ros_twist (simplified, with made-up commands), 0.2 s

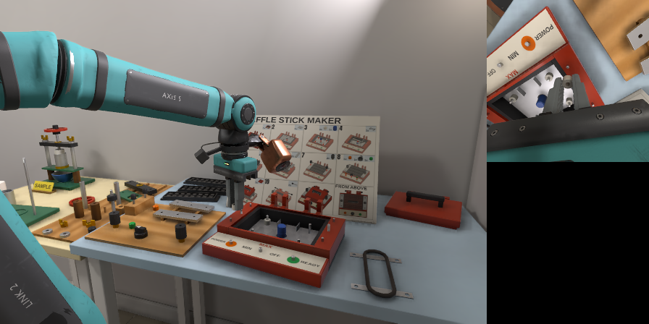R 346 -184 88, 0 1 -100, 63 77 1, 16. Camera -349 -310 368, 96 14 -24, 14 -99 -2

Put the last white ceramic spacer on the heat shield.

twist: {linear: {x: 0.025, y: -0.235, z: -0.004}, angular: {x: -0.01, y: -0.01, z: -0.04}}
gripper: {position: 0.000}
